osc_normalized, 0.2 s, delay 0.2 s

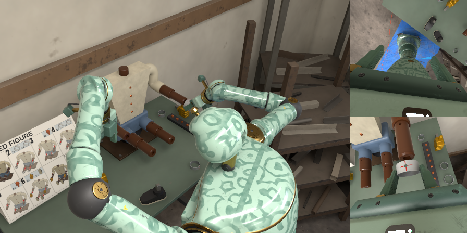R 373 -563 260, 65 -23 -72, -34 -94 0, 51. L 403 83 513, 0 0 -100, 0 -100 0, 110. Base. Camera -102 740 1268, 31 -73 -61, -91 -41 2

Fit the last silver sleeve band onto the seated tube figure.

[0.106, -0.042, 0.003, 0.000, 0.000, 0.000, 0.26, 0.000, 0.000, 0.000, 0.000, 0.000, 0.000, -1.00, 0.000, 0.000, 0.000]
